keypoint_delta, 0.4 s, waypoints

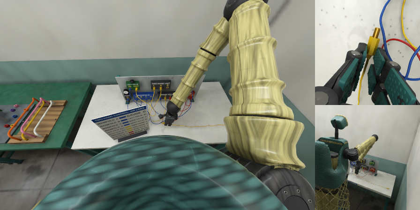R 82 760 358, -7 100 1, 11 0 99, 14. Base. Head -10 55. Camera 865, 0 82 57, 100 0 0

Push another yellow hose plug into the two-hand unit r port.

R500405524496500525510500490 B500500500
